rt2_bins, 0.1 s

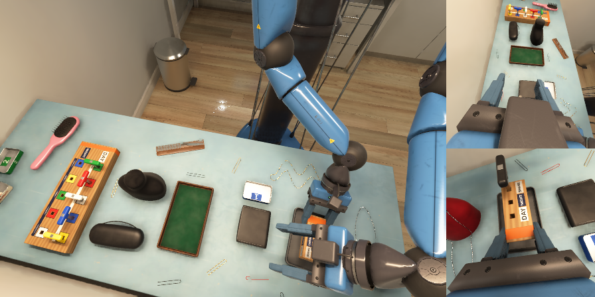R 490 9 58, 59 -15 -79, -25 -97 0, 50. L 577 -141 248, -15 -73 -67, -97 24 -3, 65. Base. Camera 609 -261 729, -45 -1 -89, -6 100 1

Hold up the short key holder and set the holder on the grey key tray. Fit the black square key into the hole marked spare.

0 128 129 123 128 128 128 147 128 128 128 128 128 128 79 128 128 128
